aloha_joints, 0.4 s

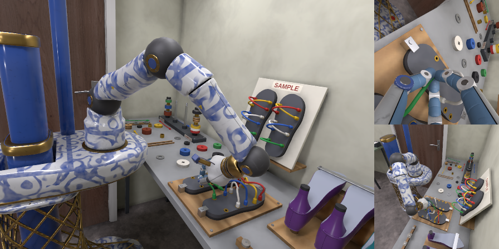R joints 74 57 20 85 12 85 -89, 330 -266 83, 4 79 -61, 88 26 40, 2, tips 0 -10 149, 3 2 147, -13 2 149. Torso joints 533. Base. Camera -60 -765 451, 50 82 -29, 86 -50 9
[1.297, 0.987, 0.356, 1.486, 0.210, 1.477, -1.558, 0.01, 0.000, -0.010, 0.149, 0.003, 0.002, 0.147, -0.013, 0.002, 0.149, 0.533, 0.000, 0.000, 0.000]

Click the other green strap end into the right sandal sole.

[1.330, 1.111, 0.356, 1.398, 0.256, 1.577, -1.560, 0.00, 0.000, -0.003, 0.146, 0.002, 0.001, 0.146, -0.003, 0.001, 0.146, 0.533, 0.000, 0.000, 0.000]
